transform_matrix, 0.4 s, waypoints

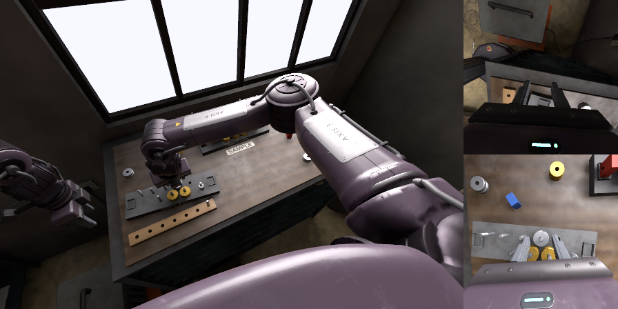R 509 59 85, 34 6 -94, 17 -99 0, 45. L 452 317 105, 0 -1 -100, 97 23 -1, 43. Base. Camera 128 -21 660, 58 -20 -79, -32 -95 0
right matrix: 0.927 0.167 0.336 0.509 0.157 -0.986 0.057 0.059 0.341 0.000 -0.940 0.085; gripper: 0.045
left matrix: -0.228 0.974 -0.005 0.452 0.974 0.228 -0.006 0.317 -0.005 -0.006 -1.000 0.105; gripper: 0.043
base: 0.000 0.000 0.000

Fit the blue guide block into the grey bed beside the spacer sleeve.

right matrix: 0.970 0.094 0.223 0.478 0.092 -0.996 0.020 0.027 0.224 0.001 -0.975 0.095; gripper: 0.024
left matrix: -0.353 0.936 -0.003 0.496 0.936 0.353 -0.002 0.260 -0.001 -0.003 -1.000 0.105
